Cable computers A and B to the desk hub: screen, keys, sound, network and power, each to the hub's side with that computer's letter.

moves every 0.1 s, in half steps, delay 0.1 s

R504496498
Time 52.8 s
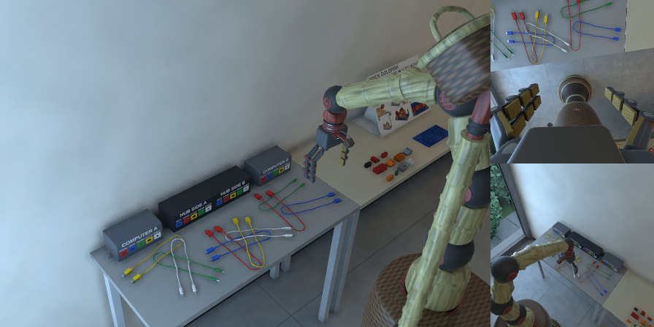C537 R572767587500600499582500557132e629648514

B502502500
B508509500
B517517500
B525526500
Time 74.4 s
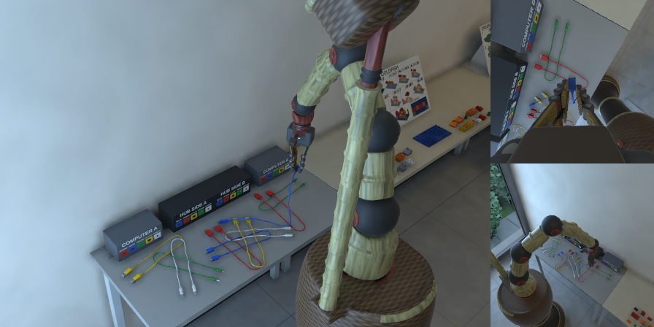C537 R555800635500600500593500463015e573651568

R507528525500460500500
R506528528502460499500
R502530530502460499500
R499532533502460499500
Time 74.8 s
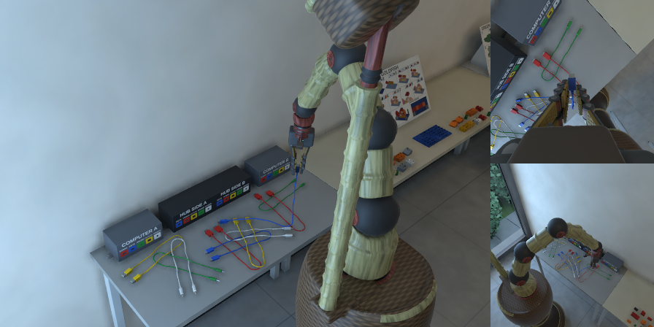C537 R557806641500600499600500490015e573657574

R497534534502460499500
R495536537502460499500
R492540541502458499500
R486546543500458500500
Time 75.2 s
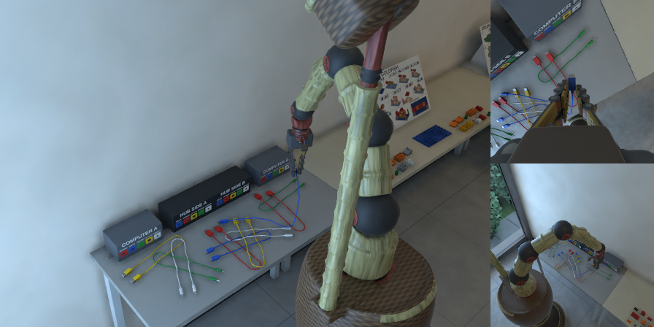C537 R556814649500600500598500518015e572664582

R481552547501460502500
R475558552503460501500
R466568556502462499500
R458572560502464499500
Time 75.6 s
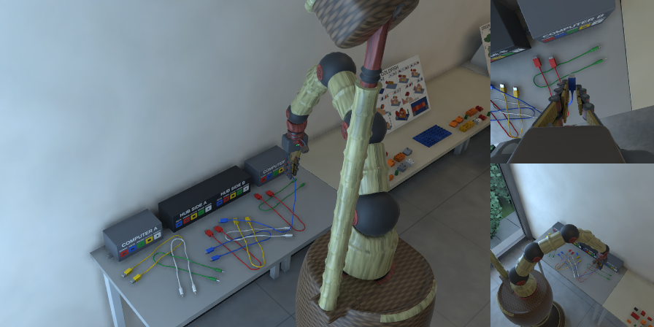C537 R553825659500600499589501546015e569676591

R458574558503472501500
R462568547503480501500
R471554534503490501500
R480538520
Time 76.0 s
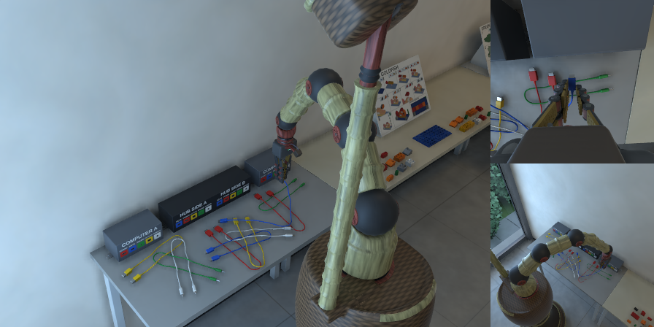C537 R545840671500600499578501563015e564694600

R491518508
R496502502503500501500
hold
hold
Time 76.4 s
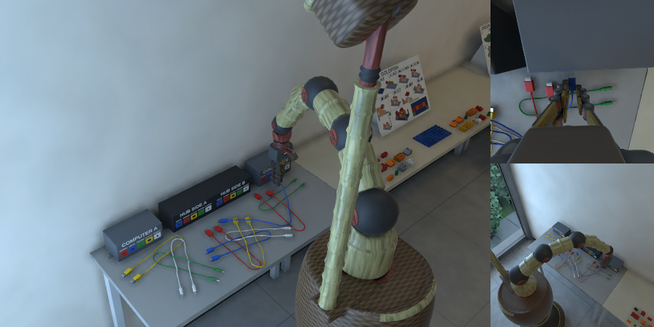C537 R542846674500600500577500564015e562700602

hold
hold
R498496496
R496496495
R495496493
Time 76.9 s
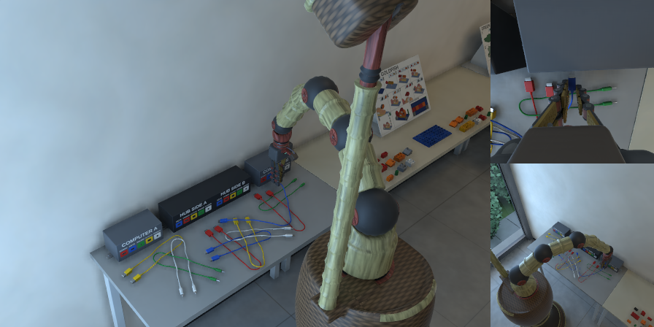C537 R542846674500600500577500564015e562700602

R496496495
hold
hold
hold
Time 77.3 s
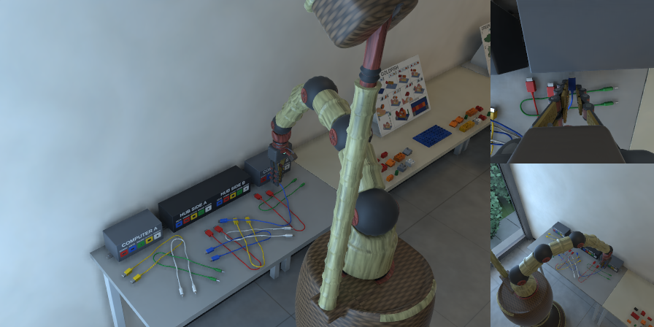C537 R541846673500600500577500564015e562700602

R498492501
R495490504
hold
hold
R495496502
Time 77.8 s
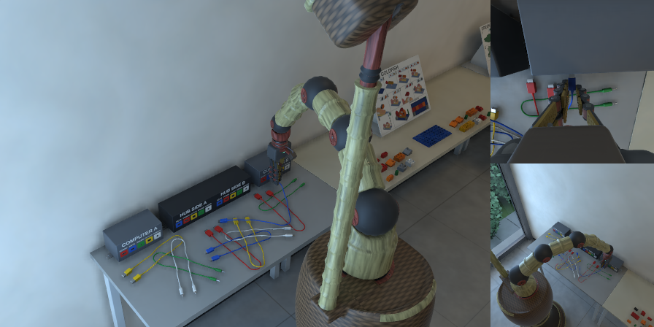C537 R541845674500600500577500564015e562701602

R489496509
R485496515
R486496513
R482492519
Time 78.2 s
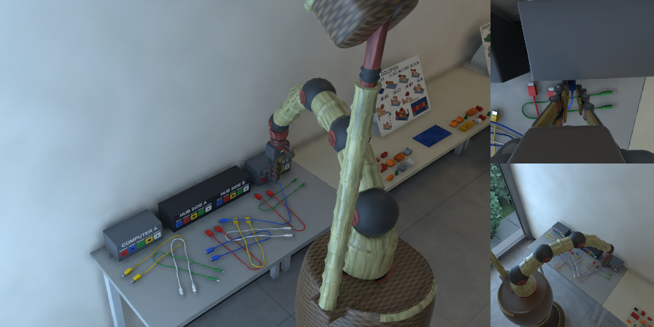C537 R539845676500600499577501564015e561702603

R476490526
R475490528
R478490525
R490490511
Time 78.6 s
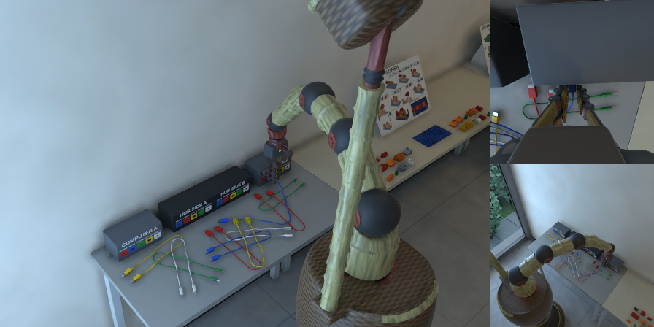C537 R538846677501600497577501564015e559706604

R497492503
R500492500
R501490497
R500490496
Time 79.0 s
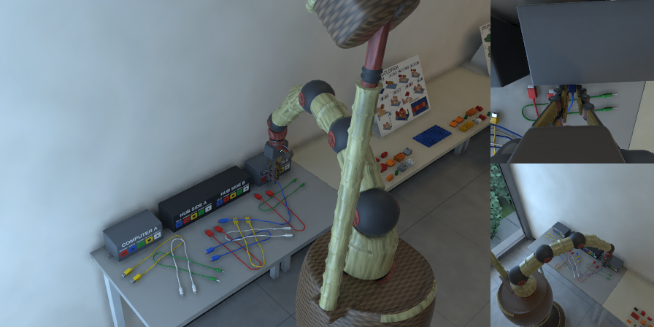C537 R538846677500600499577500564015e560704603

hold
hold
hold
hold
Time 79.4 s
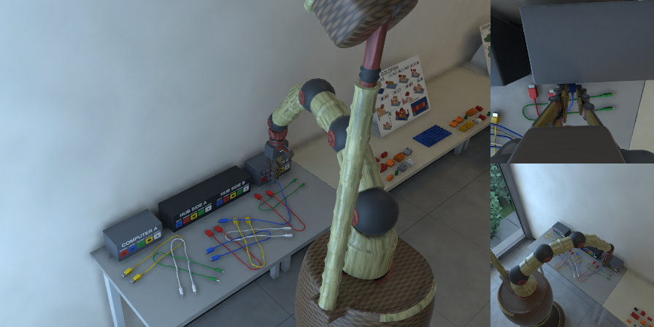C537 R538845677500600500577500564015e560703603

hold
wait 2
R503496497
hold
hold
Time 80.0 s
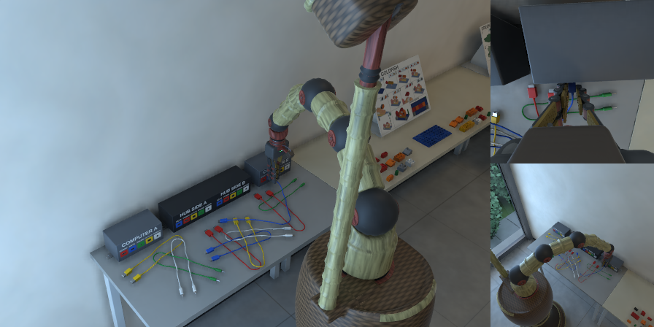C537 R539845677500600500577500564015e560703603

hold
R507498486
R516500478
R518514477
R512528484
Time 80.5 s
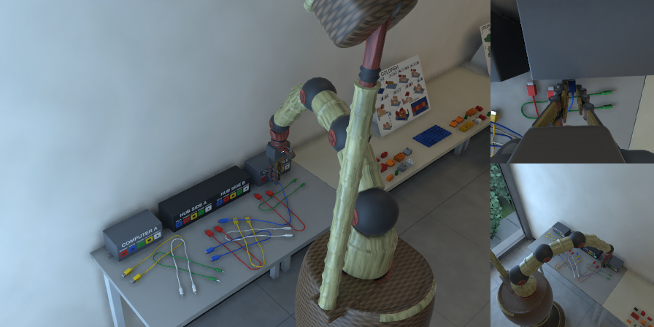C537 R540846675500600500577500564015e561701602

R505534491
R501526497500500500510
R499512498500500500507
hold
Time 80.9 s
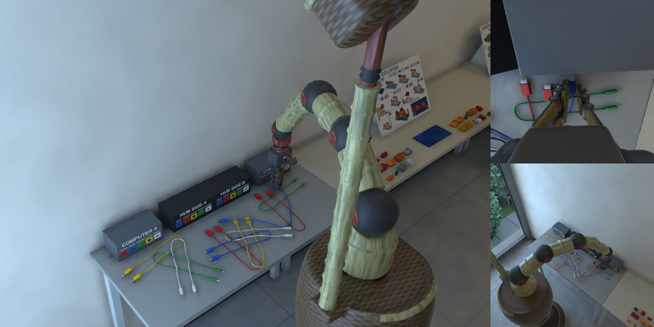C537 R542852673500600500577501564015e562705603

R500496496
hold
hold
hold
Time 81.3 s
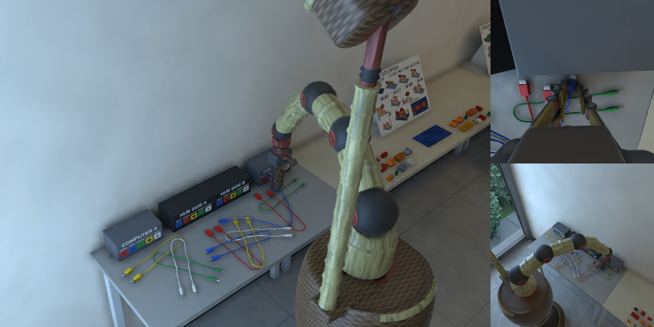C537 R542852673500600500577501564022e562706603

hold
R499496498
hold
R497496499
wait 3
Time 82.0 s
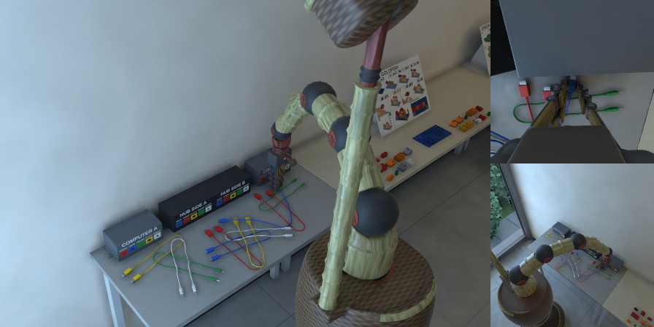C537 R542852673499600500577501564022e561706603

R501496497502500499487
hold
hold
hold
hold
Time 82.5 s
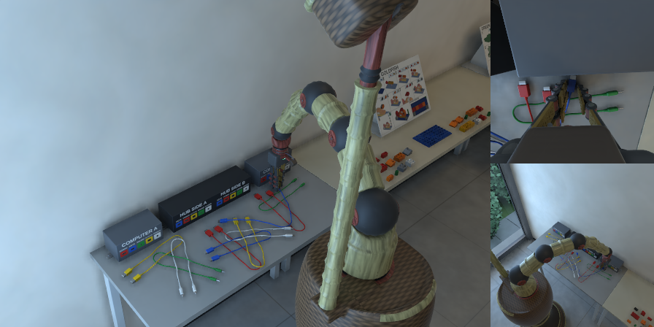C537 R542852673500600500577500564021e561706603

hold
hold
hold
hold
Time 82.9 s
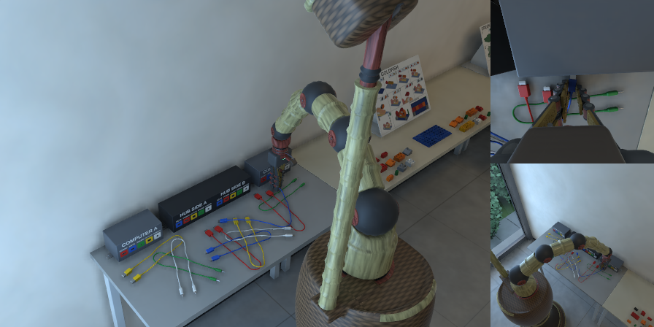C537 R542852673500600500577500564016e561706603

hold
R500474496500498500500
R502456495500494500500
R501448497500486500500
R499462498497480499500
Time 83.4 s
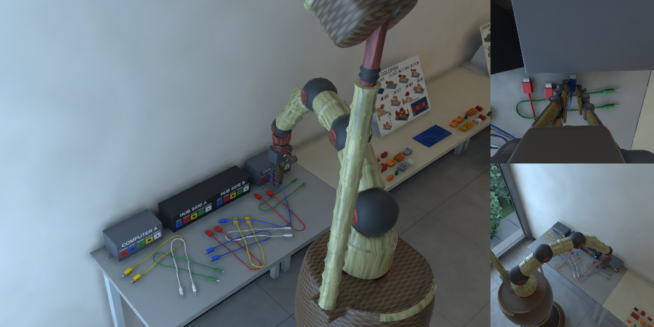C537 R542847673500600501575500566015e562702602

R493482505499480498500
R491500508500484500500
R493508505
hold
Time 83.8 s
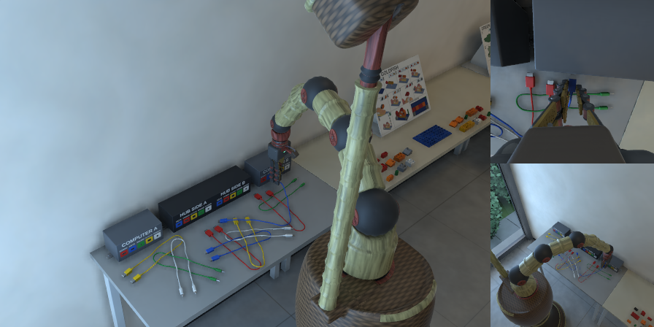C537 R541845675500600500566500575015e561701602

hold
hold
hold
hold
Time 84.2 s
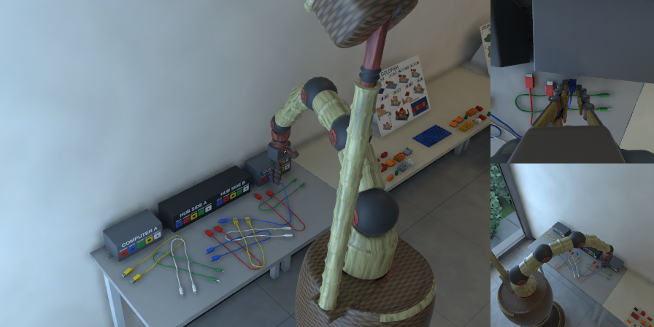C537 R541845675500600500566500575015e562701602

R496496502
R492496506
R490496507
R492498506
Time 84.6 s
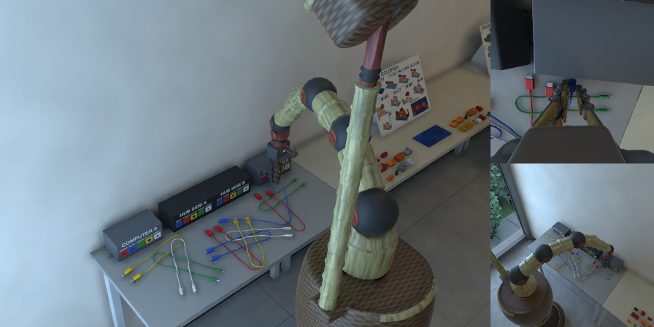C537 R540845676500600500566500575015e561702603

R493496505
R495496504
hold
hold
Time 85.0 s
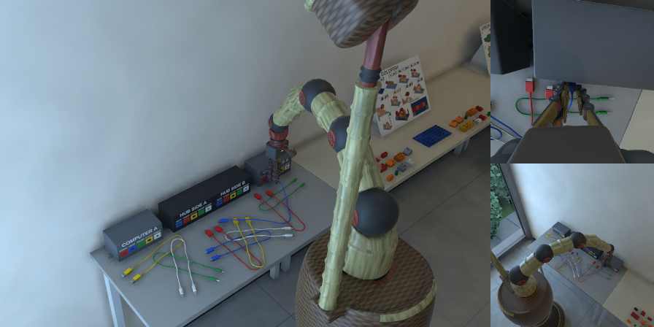C537 R539846677500600499566501575015e561703603

R500494496
R505496491
R507498490
R506500493
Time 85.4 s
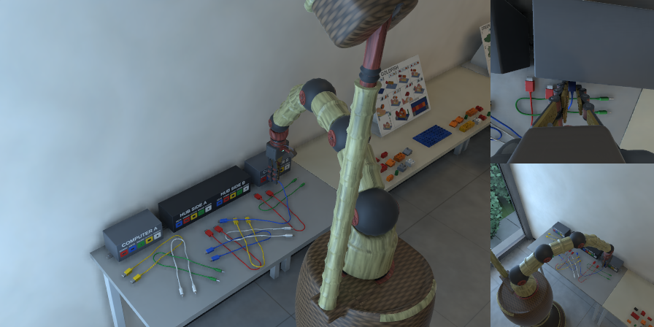C537 R539846676500600500566500575015e561703603

R499500498
R495498502
R493498503
R493496505
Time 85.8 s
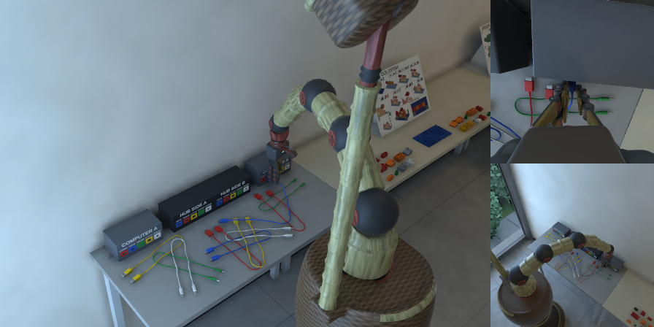C537 R539846677500600500566500575015e561703603

R495496502
hold
hold
R501496497
R505494491
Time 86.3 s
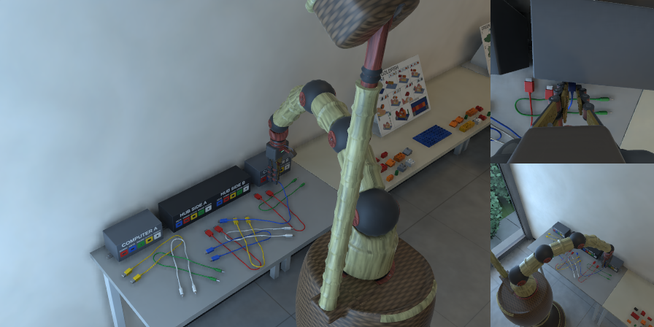C537 R539846677500600499566500575015e560704603

R505490491
R503484492
R499486498
R496492502
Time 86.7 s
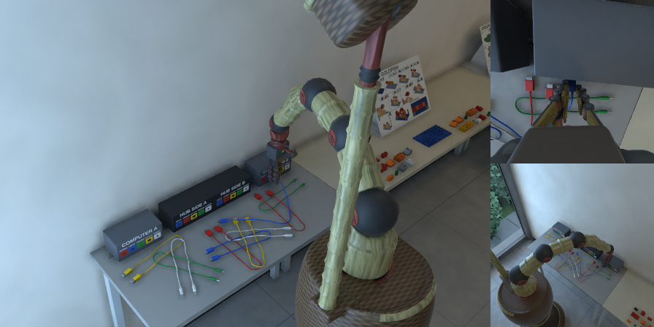C537 R540845676500600500566500575015e561702603

R493496505
R492496506
hold
hold
